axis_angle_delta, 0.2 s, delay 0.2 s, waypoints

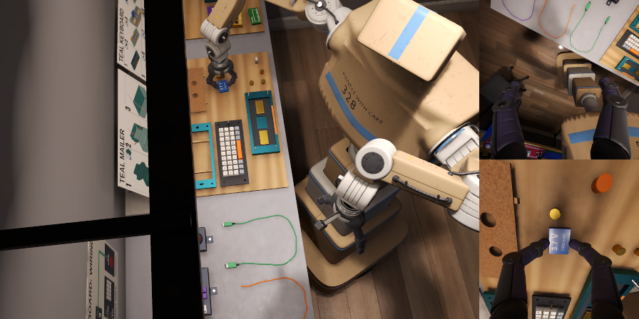R 229 -549 26, -1 0 -100, -93 37 1, 31, tips 0 -24 147, 0 24 148. L 353 207 472, 0 0 -100, 0 -100 0, 126, tips 0 75 146, 0 -74 147. Base. Camera 721 395 1633, -21 -37 -91, -83 56 -3

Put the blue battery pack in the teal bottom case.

right position: 0.0 0.0 0.0; rotation: -0.06 -0.05 1.00 0.5; gripper: 0.4; thumb: 0.0 0.9 -0.3; index: 0.0 -1.5 -0.5
left position: 0.0 -0.1 0.0; rotation: -0.69 -0.72 0.00 0.1
base: 0.0 0.0 0.0
